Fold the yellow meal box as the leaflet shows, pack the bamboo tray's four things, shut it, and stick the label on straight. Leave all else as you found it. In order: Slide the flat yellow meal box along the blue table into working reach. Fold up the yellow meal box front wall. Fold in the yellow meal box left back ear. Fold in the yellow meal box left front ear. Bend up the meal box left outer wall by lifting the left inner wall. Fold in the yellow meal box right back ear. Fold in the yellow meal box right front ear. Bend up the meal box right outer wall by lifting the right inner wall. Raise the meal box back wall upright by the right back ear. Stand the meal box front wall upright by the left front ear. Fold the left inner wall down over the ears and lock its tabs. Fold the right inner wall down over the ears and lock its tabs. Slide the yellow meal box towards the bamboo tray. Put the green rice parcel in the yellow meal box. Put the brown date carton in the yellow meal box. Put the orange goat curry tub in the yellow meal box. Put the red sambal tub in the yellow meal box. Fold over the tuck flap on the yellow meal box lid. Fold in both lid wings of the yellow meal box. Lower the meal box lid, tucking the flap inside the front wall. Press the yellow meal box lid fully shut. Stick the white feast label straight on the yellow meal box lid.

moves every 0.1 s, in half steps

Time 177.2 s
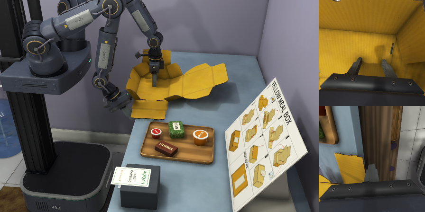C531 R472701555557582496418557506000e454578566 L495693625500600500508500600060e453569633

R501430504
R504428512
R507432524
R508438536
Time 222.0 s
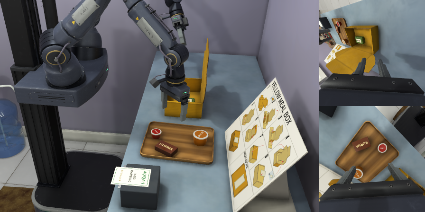C531 R514663504500600500435500576097e462553534 L530642630523577441527554580035e455548674

R469520412500468500500e501510436
R474544425500466500500
R479560443499468498500
R488542469499482498500
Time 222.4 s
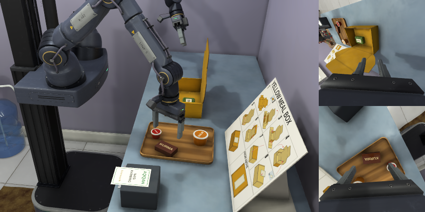C531 R508673489500600500419500559097e464557521 L530642629523577441527553580035e455548674

R496512491500494500500
hold
hold
R497528500
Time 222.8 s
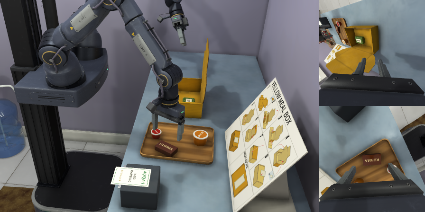C531 R509674489500600500418500558097e464558520 L530642629523577441527554580035e455548674

R497558500500502500500
R497568500500504500500
R500562500499504498497
R498550501
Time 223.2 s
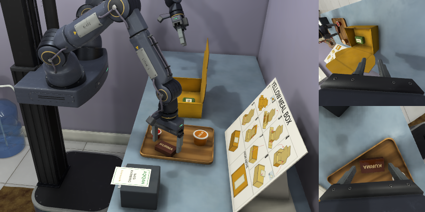C531 R508689489500600500420500560097e470566517 L530642629523577441527553580035e455548674

R498538501500500500500
R497518500
R497504500500500500497
hold
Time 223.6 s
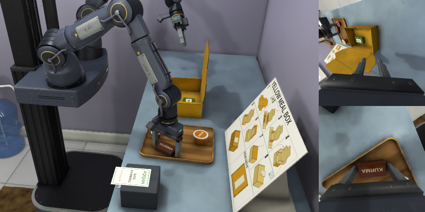C531 R508693489500600500420500560091e472570516 L530642629523577441527553580035e455548674

R498498501500500500497
hold
R500498500500500500497
hold
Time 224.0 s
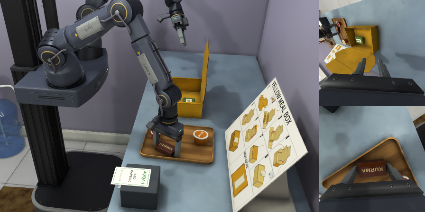C531 R509693489499600500420500560085e472570516 L530642629523577441527554580035e455548674

R497498500500500500497
hold
R497500500500500500497
hold
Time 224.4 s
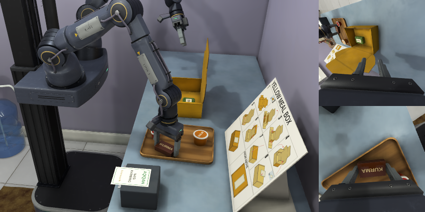C531 R508693489499600500420499560079e472570516 L530642629523577441527554580035e455548674

R500498500502500499497
Re502502506
R497498500499500498497
hold
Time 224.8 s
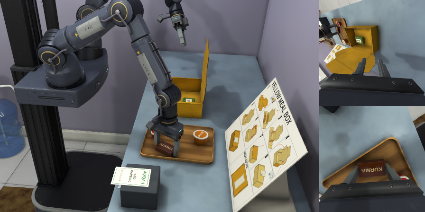C531 R508692489500600500420500560075e472570517 L530642629523577441527554580035e455548674

R498500501500500500500
hold
hold
R497456500500500500497
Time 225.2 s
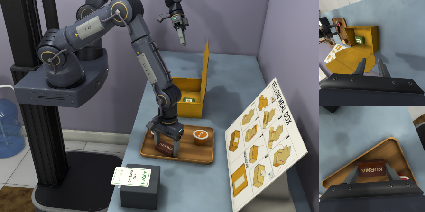C531 R508692489499600500420499560074e472570517 L530642629523577441527553580035e455548674

R498414504
R502402528499506498500
R506416557500512500500
R511444581500520500500
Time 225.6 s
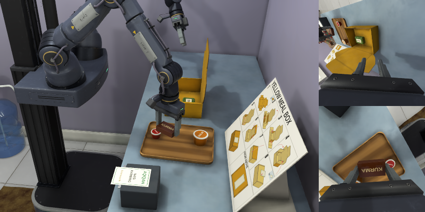C531 R510673497500600500424500565074e465558524 L530642629523577441527553580035e455548674

R513464598500528500500
R512478607500532503500e499490584
R513484608501532502500e501496588
R515484607500532500500
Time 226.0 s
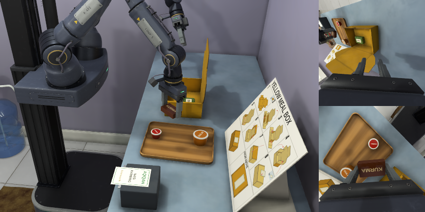C531 R513668521500600500441500581074e463554541 L530642630523577441527554580035e455548674

R514480606500532500500
R513474604500532500500
R511470602500532500500
R508474605500532500500
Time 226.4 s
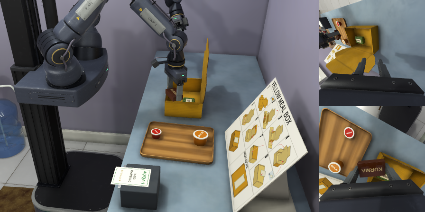C531 R517663544500600500462500593074e460553558 L530642630523577441527554580035e455548674

R507482606502532499500e479512574
R508492607502532499500
R509500609500532500500
R508512607500532500500
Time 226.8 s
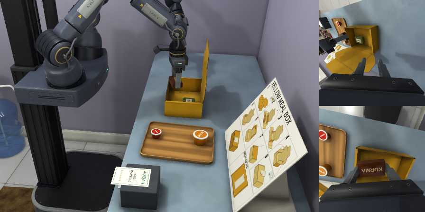C531 R519662568500600500486500599074e455557574 L530642630523577441527554580035e455548674

R506524601500532500500
R505546587502532499500
R503560567502528499500e510558549
R501544536502518499500
